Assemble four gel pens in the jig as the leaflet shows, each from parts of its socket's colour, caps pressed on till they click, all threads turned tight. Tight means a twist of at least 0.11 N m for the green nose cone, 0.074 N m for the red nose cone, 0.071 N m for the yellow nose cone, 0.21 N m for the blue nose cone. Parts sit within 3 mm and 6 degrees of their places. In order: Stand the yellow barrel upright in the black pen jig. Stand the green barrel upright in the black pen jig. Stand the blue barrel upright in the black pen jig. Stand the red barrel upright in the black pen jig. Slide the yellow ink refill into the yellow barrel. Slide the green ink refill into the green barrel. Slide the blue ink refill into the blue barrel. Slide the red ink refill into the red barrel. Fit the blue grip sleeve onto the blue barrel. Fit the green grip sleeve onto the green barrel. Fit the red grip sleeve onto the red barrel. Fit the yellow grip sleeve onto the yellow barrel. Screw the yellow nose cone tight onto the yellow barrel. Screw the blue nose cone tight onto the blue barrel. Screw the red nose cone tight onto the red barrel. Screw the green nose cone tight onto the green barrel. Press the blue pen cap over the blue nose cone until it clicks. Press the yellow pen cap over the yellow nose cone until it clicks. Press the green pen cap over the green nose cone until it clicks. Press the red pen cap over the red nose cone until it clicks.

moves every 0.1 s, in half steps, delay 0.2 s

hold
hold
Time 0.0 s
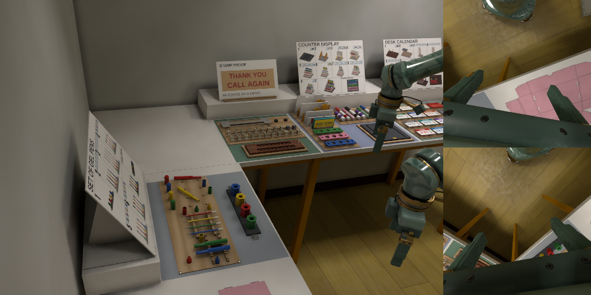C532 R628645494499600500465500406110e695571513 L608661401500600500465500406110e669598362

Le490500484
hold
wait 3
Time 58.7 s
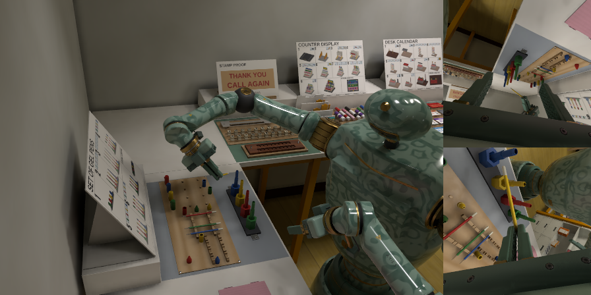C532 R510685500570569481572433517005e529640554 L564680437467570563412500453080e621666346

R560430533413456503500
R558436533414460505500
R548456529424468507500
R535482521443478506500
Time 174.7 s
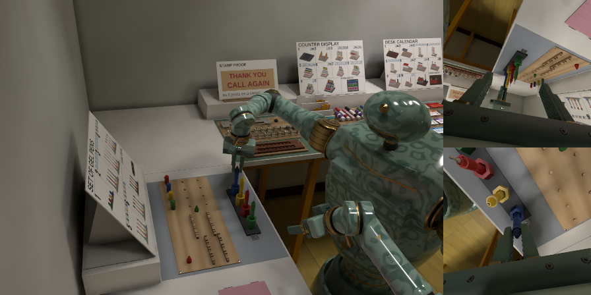C532 R525699526500600500403500524015e560656589 L564680437467570563412500453080e620666346

R500500500500622500500
R500500500500622500500
R500500500500622500500
R500500500500622500500
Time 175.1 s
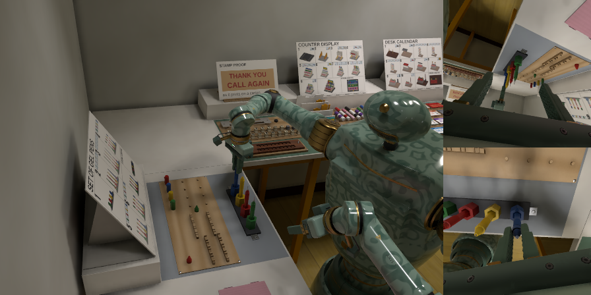C532 R525700526500600500458500591015e559656589 L564680437467570563412500453080e620666346

R500502500500622500500
R500502500500622500500
R500502500500622500500e502506500
R500502500500622500500
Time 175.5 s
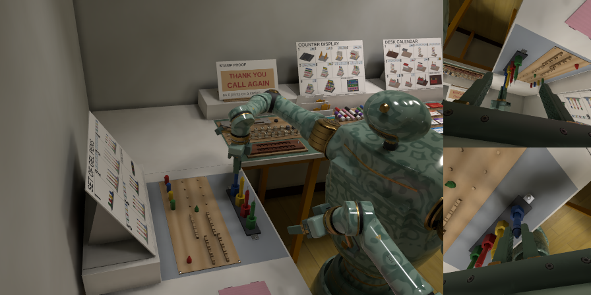C532 R525700526500600500543500590015e559656589 L564680437467570563412500453080e620666346

R500502500502622500500
R500502500502622500500
R500502500500622502500
R500502502500622500500
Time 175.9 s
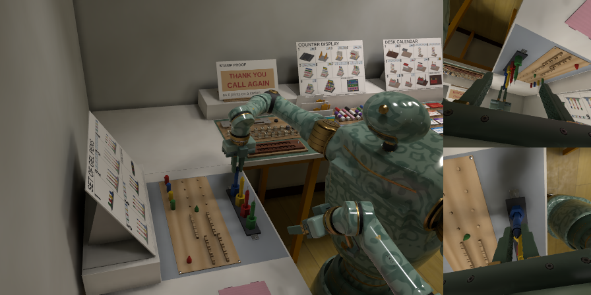C532 R525700526501600500597499523015e559656589 L564680437467570563412500453080e620666346

R500502502500618500500e500508500 Le502500500
R500502500500598500500
R500502500502572500500
R502502500500538500500
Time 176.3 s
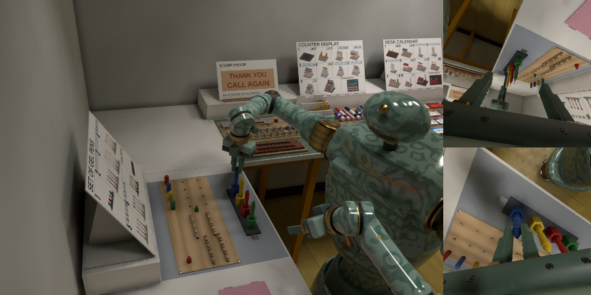C532 R525700526500600500581500442015e559657589 L564680437467570563412500453080e620666346

R500502502500514500500
hold
hold
R502502500500474500510
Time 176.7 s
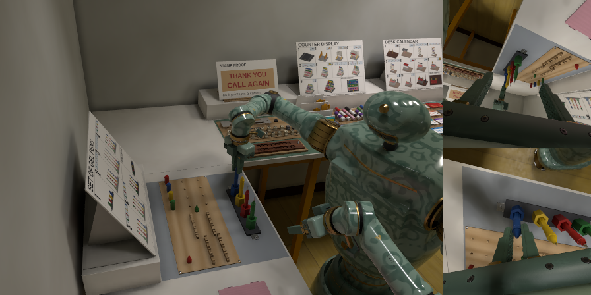C532 R525700526500600500564500424015e559657589 L564680437467570563412500453080e620666346

R502502500500446500509
R500500500500414502500
R500498500500392502500
R502498500500380500500
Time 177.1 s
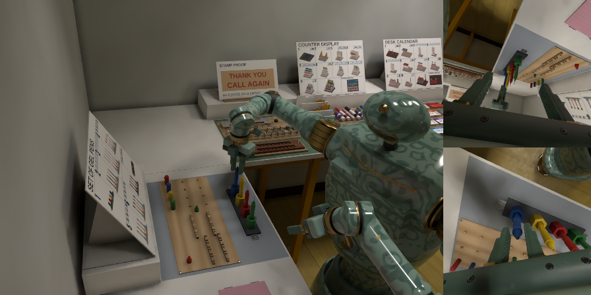C532 R525700526500600500582499442024e560657589 L564680437467570563412500453080e620666346

R502498500500378500500
R500500500500378500500
R500500500500378500500
R502498500500378502500e500504500
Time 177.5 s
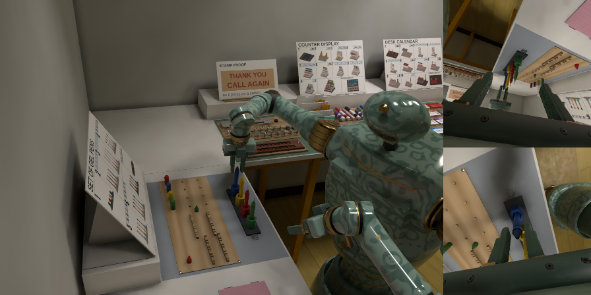C532 R525700526500600500597500524024e560656589 L564680437467570563412500453080e620666346

R502498500500378502500
R500500502500378500500
R500500502500376500500
R502500500500376500500
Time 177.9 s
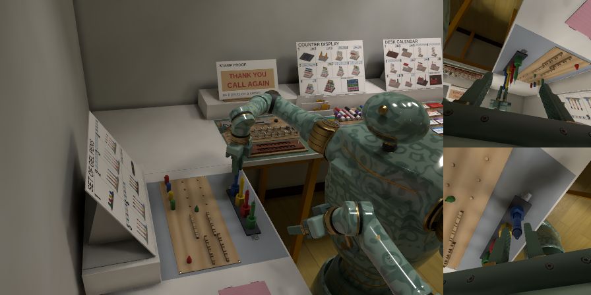C532 R525700526500600500542500591024e560657589 L564680437467570563412500453080e620666346

R502498500500378500500
R500498500500378500500
R500498500500378500500
R502500500500378500500
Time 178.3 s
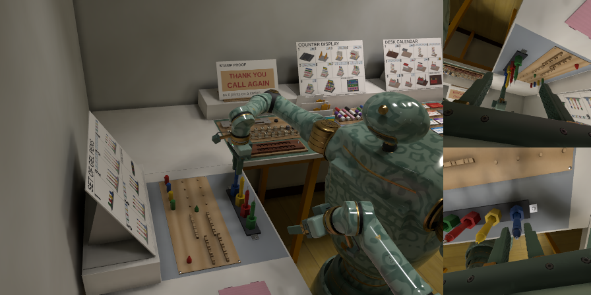C532 R525700526500600500456500590024e560656589 L564680437467570563412500453080e620666346

R502500500500378500500e502506500 Le502500500
R500500500498378500500
R500498500498378500500
R502500500500378500500
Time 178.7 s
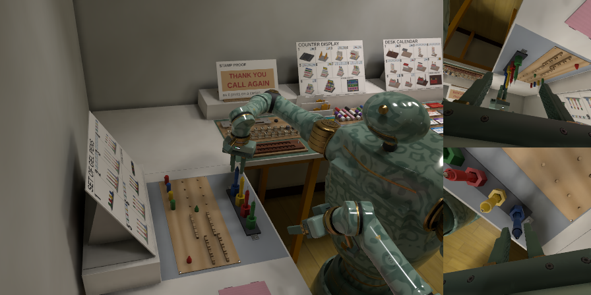C532 R525700526500600500403499523024e560656589 L564680437467570563412500453080e620666346

R502498500500382500500
R502498500500402500500
R500500500500430500485
R500500500500462500500
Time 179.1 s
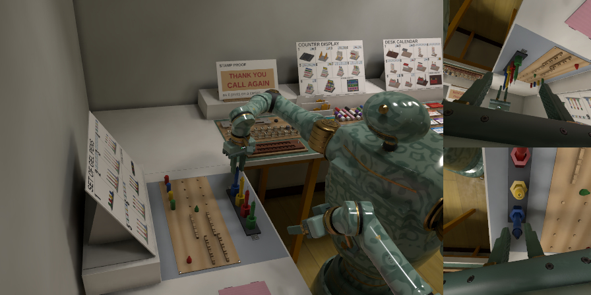C532 R525700526500600500419500441024e560656589 L564680437467570563412500453080e620666346

hold
hold
R500500500500504500493
R500500500500524500500
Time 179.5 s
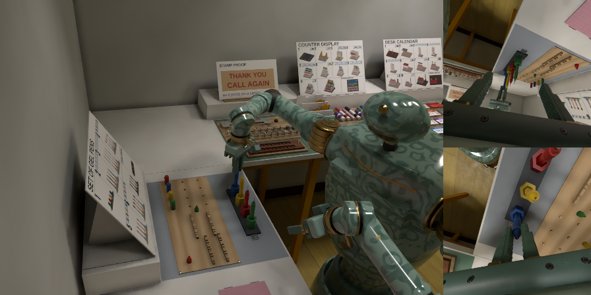C532 R525700526500600500436500423015e560656589 L564680437467570563412500453080e620666346

R500500500500550502500
R500500500500584502500
R500500502500608502500
R500500502500620502500
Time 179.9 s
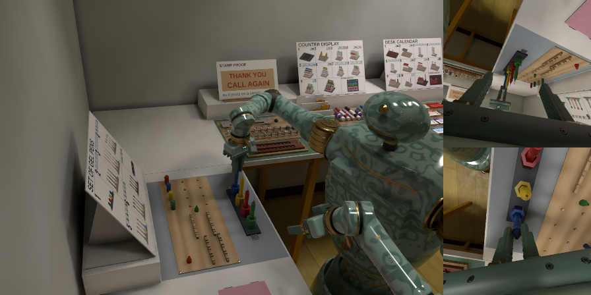C532 R525700526500600500419500442015e560655589 L564680437467570563412500453080e620666346

R500500500500622502500e500508500 Le502500500
R500500500500622500500
R500500500500622500500
R502500502502622500500
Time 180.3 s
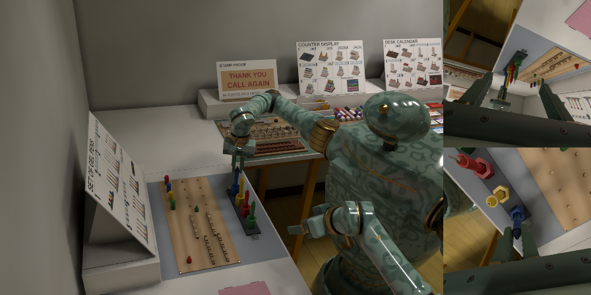C532 R525700526500600500403500524015e560656589 L564680437467570563412500453080e620666346

R502500500502622500500
R502500500502622500500
R500500502500622500500
R500500502500622500500
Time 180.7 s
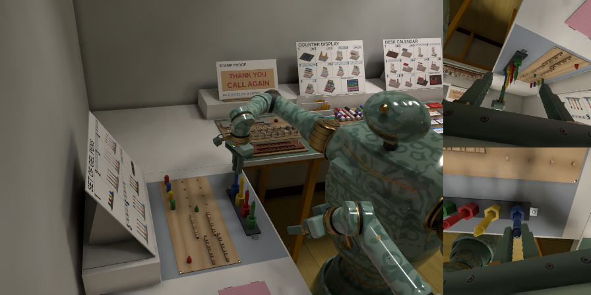C532 R525700526500600500457500590015e560656589 L564680437467570563412500453080e620666346

R502500500502622500500
R502500500502622500500e496508497 Le500500502
R500500500500622500500
R500500502500622500500
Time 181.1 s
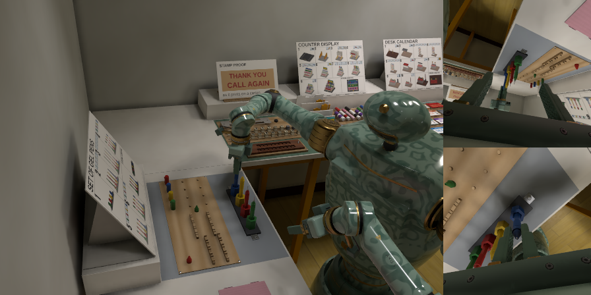C532 R525700526500600500543500590015e560656589 L564680437467570563412500453080e620666346

R502500502500622500500
R502502500502622500500
R500502500500622500500
R500502502500622500500
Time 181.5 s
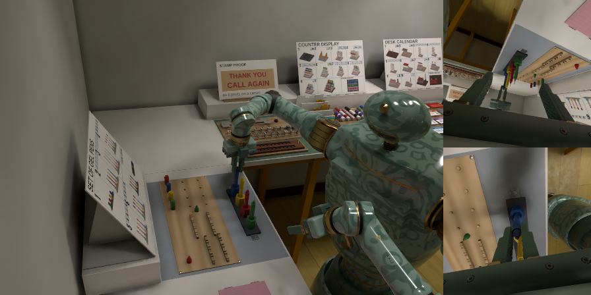C532 R525700526499600500597501524015e560657589 L564680437467570563412500453080e620666346

R500502502500618500500
R500502500500598500500
R500502500500570500500
R500500502500538500500
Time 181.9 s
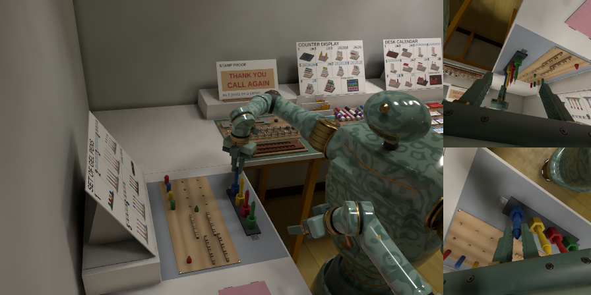C532 R525700526499600500582501443015e560657589 L564680437467570563412500453080e620666346

R502500502500514500500
hold
hold
R500500500500476500510
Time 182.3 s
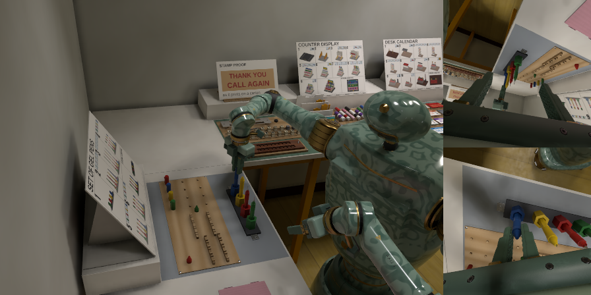C532 R525700526499600500566500425015e560657589 L564680437467570563412500453080e620666346

R500500500500450500509
R500500500502418500500
R502500500502394500500
R502500500500382500500
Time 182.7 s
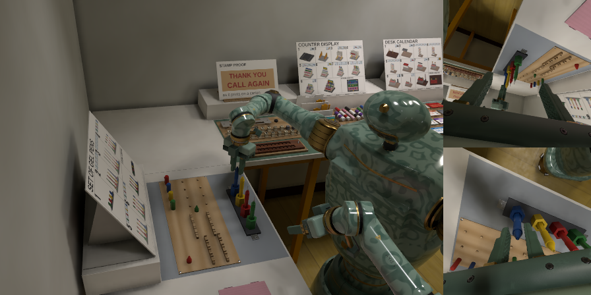C532 R525700527499600500582500442024e560657589 L564680437467570563412500453080e620666346

R500498500500380500500
R500498500500380500500
R502498500500382500500
R502500500500382500500
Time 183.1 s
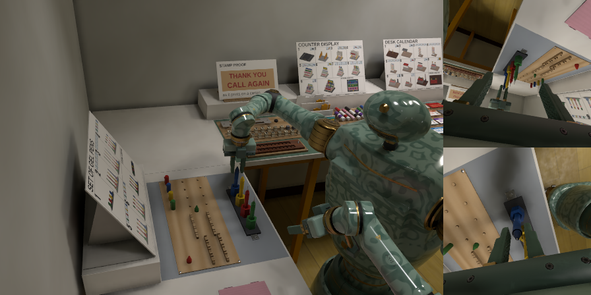C532 R525700527499600500597500523024e560656589 L564680437467570563412500453080e620666346

R500500500502380500500
R500498500502380500500e496502497
R500498500500382500500
R502498500500380500500
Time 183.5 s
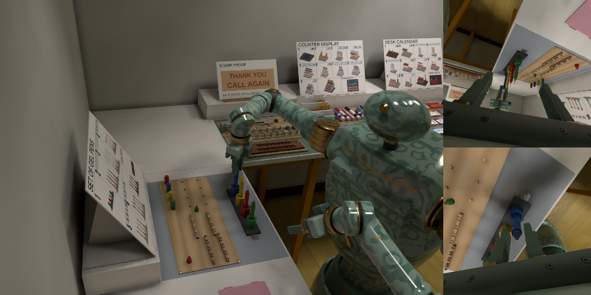C532 R525701526500600501545500589024e560655589 L564680437467570563412500453080e620666346

R502498500500380500500
R502500500500382500500
R500500500500382500500
R500498502500380500500
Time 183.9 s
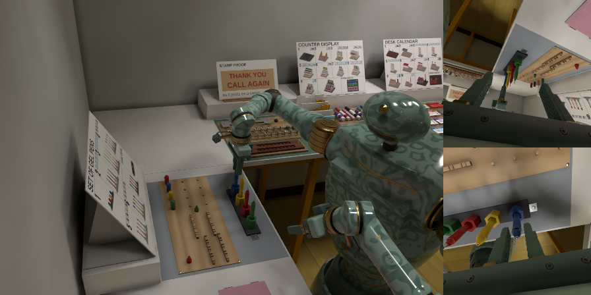C532 R525700526499600501462499592024e560655589 L564680437467570563412500453080e620666346

R502498502500380498500e500506500 Le502500500
R502498500500380498500
R500498498500380500500
R500500500500380500500
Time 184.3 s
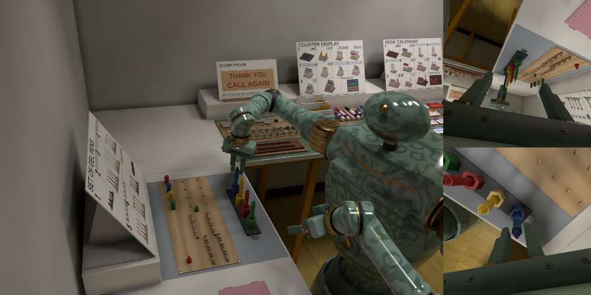C532 R525700527500600501405500531024e560655589 L564680437467570563412500453080e620666346

R500500500500382500500
R502500500500382498500
R502498500500380498500
R500498500500380500500
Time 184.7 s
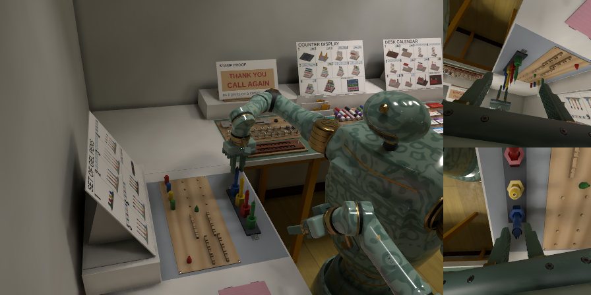C532 R525700526499600500415500447024e560655589 L564680437467570563412500453080e620666346

R500498500500384500500
R502500500500406500500
R500500500500432500485
R500500500500464500500
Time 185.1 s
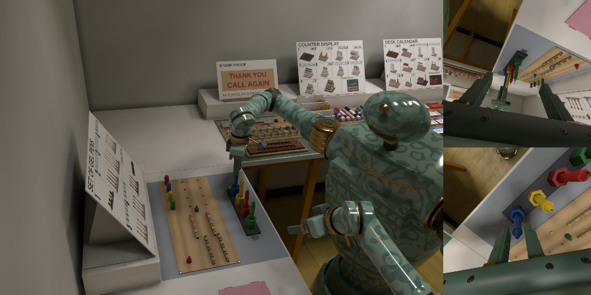C532 R525700526500600501483500402024e560655589 L564680437467570563412500453080e620666346

R500498500500488500500
R502498500500498500500
R502498500500504500493
R502498500500524500500
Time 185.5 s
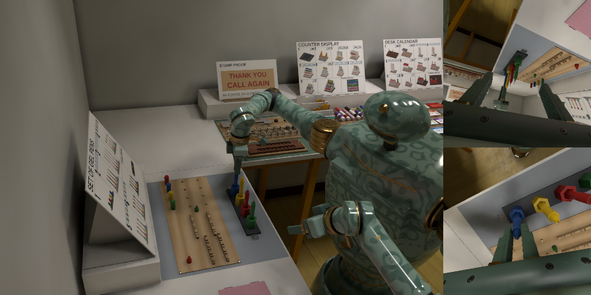C532 R525700526500600501506501400015e560654589 L564680437467570563412500453080e620666346

R500500500500548500500
R500500500500580500500e500508500 Le500500502
R500500500500606500500
R500500500500616502500
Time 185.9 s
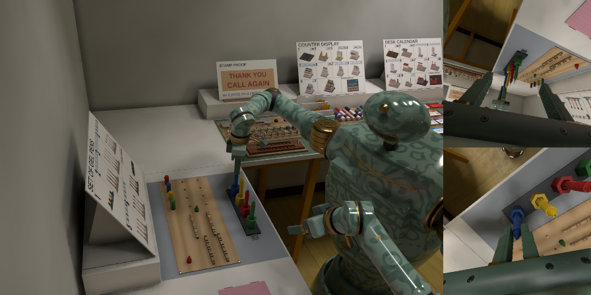C532 R525700526500600501482501402015e560654589 L564680437467570563412500453080e620666346

R502500500500618502500
R500500502500620502500
R500500502500620500500
R500500502500620502500
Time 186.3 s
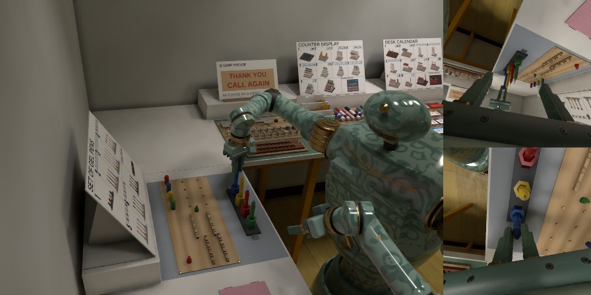C532 R525700526500600501415500448015e560655589 L564680437467570563412500453080e620667346

R500500500500618502500
R500500500502618502500
R500498500502620500500
R500498502500620502500e500506502
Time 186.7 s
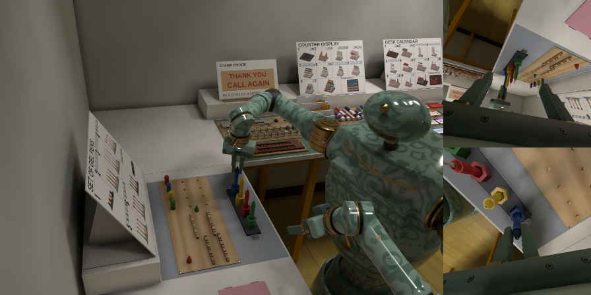C532 R525700526500600500405500531015e560655589 L564680437467570563412500453080e620667346

R502498502500620502500
R502500502502620502500
R500500500502620500500
R500500500502618500500
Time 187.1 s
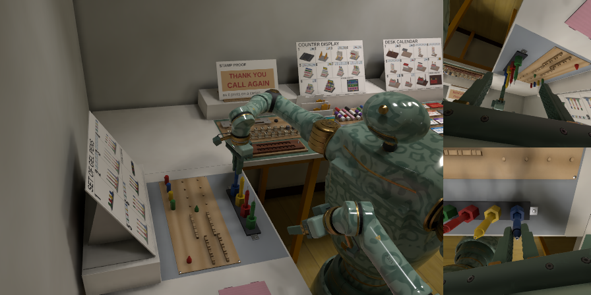C532 R525700526500600500463500593015e560656589 L564680437467570563412500453080e620667346

R500500502502618500500
R502500502502620500500
R502500502502620500500
R502500500502620500500
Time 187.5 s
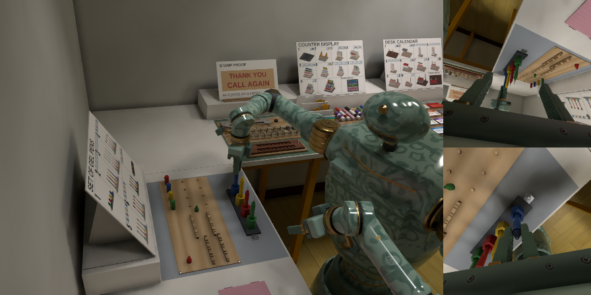C532 R525700526500600500546500589015e560655589 L564680437467570563412500453080e620667346

R502500500500620500500e498508500 Le502500500
R502500500500620500500
R500500502500620500500
R500500502500620500500
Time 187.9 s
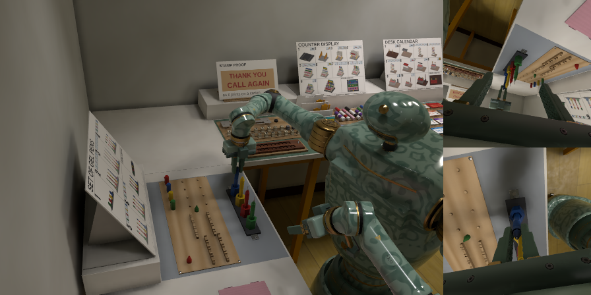C532 R525700526500600500597500523015e560656589 L564680437467570563412500453080e620667346

R500500500500618500500
R500500500500596500500
R500500500500570500500
R500500500500540500500
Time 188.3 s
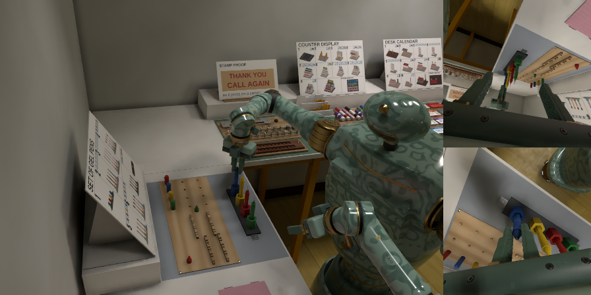C532 R525700527500600501582500443016e560656589 L564680437467570563412500453080e620667346

hold
hold
hold
R500500500500494502500
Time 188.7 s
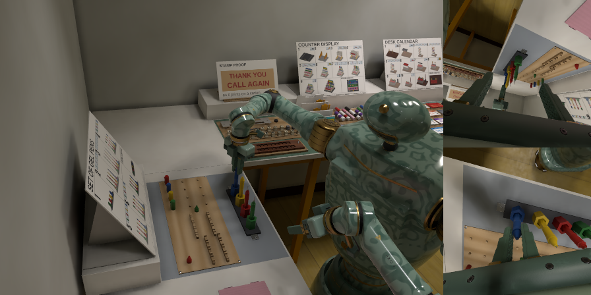C532 R525701526500600501567500426015e560656589 L564680437467570563412500453080e620667346

R500500500500486502500
R500500500500472502500
R500500500500464500500
R500500500500468500500
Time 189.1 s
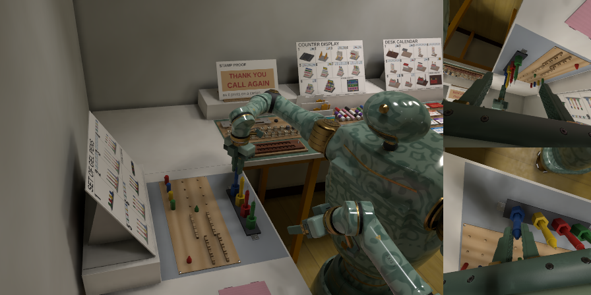C532 R525701526500600501572500430015e560656589 L564680437467570563412500453080e620667346

R500500500500478502500
hold
R500500500498496500510
hold
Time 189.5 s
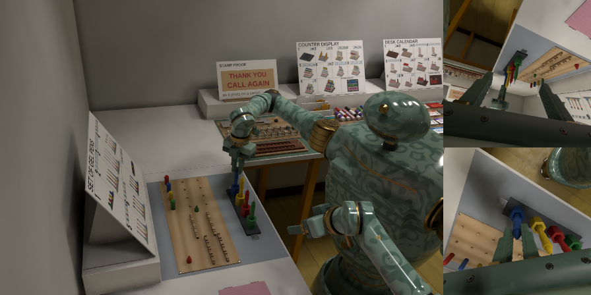C532 R525701526499600501584501446015e560656589 L564680437467570563412500453080e620667346

R502500500500500500500
hold
R502496500
R500484500
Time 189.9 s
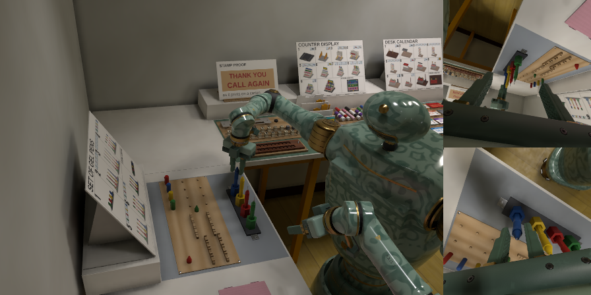C532 R525701526500600500585500447025e560656589 L564680437467570563412500453080e620667346

R498468500500498500500
R497452493500492500500
R494448485500480500500
R482466461500454500500
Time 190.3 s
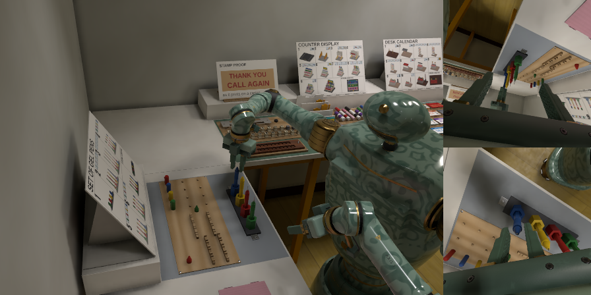C532 R525696526500600500585500448025e559656589 L564680437467570563412500453080e620667346

R469490437500428500500
R462512417500408498500
R457522409500398500500e424484430
R456526404500394502500e428482425
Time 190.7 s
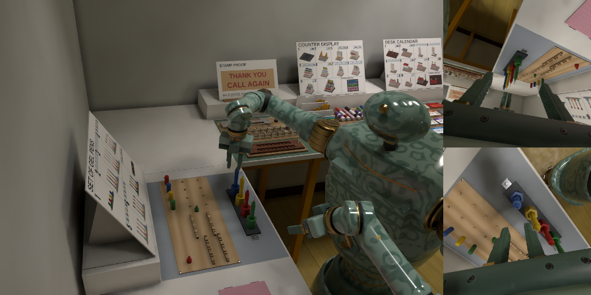C532 R520691517500600500599500484025e550653583 L564680437467570563412500453080e620667346

R456524404498392502500
R456526404498392500500
R456526404498392502500
R456526404498390502500
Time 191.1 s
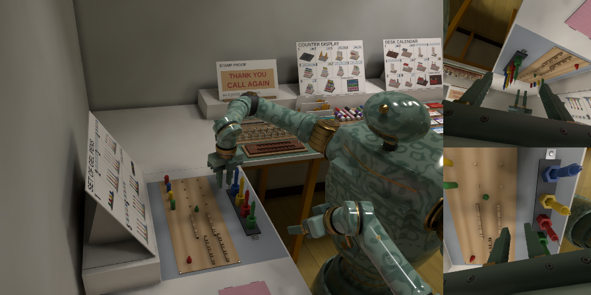C532 R511696497501600501582499558025e535650567 L564680437467570563412500453080e620667346

R456526404498390502500
R454526404498392502500
R454526404498392502500
R453526406497392504500
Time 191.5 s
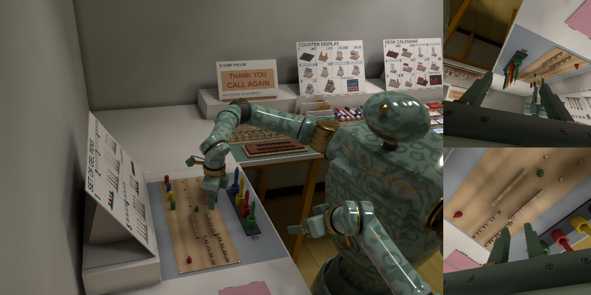C532 R502702477501600501516499599025e525649548 L564680437467570563412500453080e620667346

R453526406497392504500
R453526406498392502500
R457526409498396502500
R468534430498420502500
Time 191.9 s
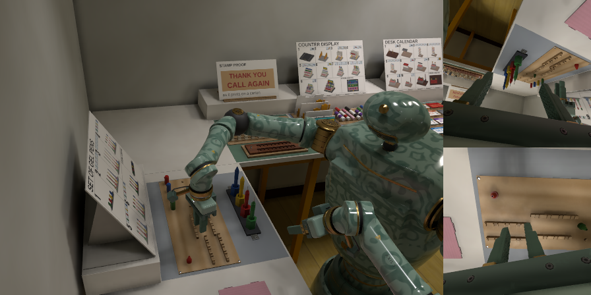C532 R492707457501600501442500581025e520648526 L564680437467570563412500453080e620667346

R478536458497450504500
R489526482499478504500
hold
hold
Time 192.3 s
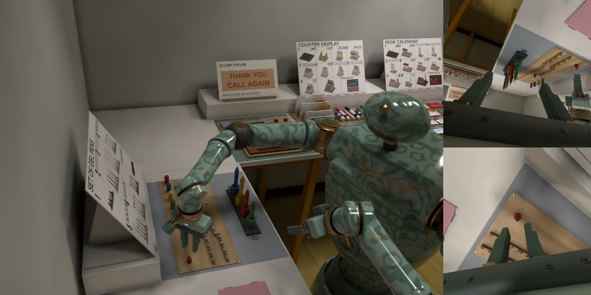C532 R486714444500600500410500543025e521651507 L564680437467570563412500453080e620667346

hold
R500518502498500500500
R498536502
R498548502
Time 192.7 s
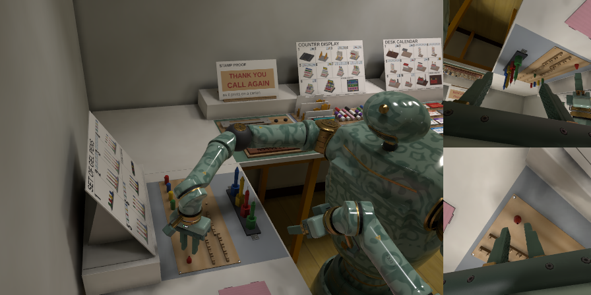C532 R486714444499600500409499543025e521652506 L564680437467570563412500453080e620667346

R500548500
R502538500
R502522500
R500508500
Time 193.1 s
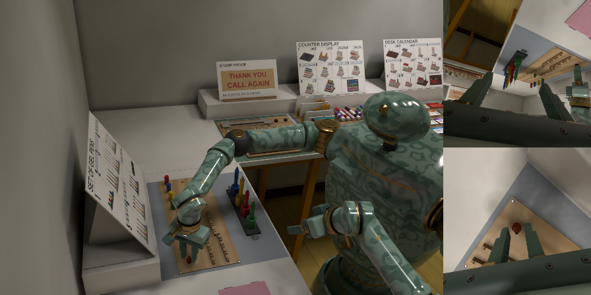C532 R485725444500600500409500542025e521657506 L564680437467570563412500453080e620667346

hold
hold
R502500502500500500487
hold
